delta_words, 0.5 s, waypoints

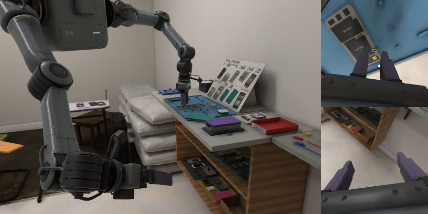R -34 352 524, 59 52 61, 81 -37 -46, 94. L 130 368 1323, 0 100 1, -39 1 -92, 28. Base. Camera 412, -1 28 96, 100 3 0

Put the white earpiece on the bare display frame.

R right 0 L down 23 near 1 ccw 4 close 5 B500500500
